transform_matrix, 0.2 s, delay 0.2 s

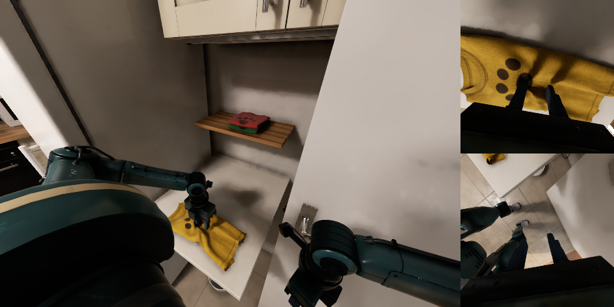R 306 19 983, 0 1 -100, 98 -18 0, 40. L 315 382 892, 0 0 -100, 14 -99 0, 37. Base. Head 40 32. Camera 98 57 1450, 65 54 -53, 64 -77 0
right matrix: 0.184 0.983 -0.001 0.306 0.983 -0.184 0.009 0.019 0.008 -0.003 -1.000 0.983; gripper: 0.040
left matrix: 0.990 0.143 0.001 0.315 0.143 -0.990 0.005 0.382 0.002 -0.005 -1.000 0.892; gripper: 0.037
base: 0.000 0.000 0.000
head: 0.697 0.559

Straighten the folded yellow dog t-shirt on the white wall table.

left matrix: 0.990 0.143 0.007 0.320 0.143 -0.990 -0.007 0.383 0.005 0.008 -1.000 0.918
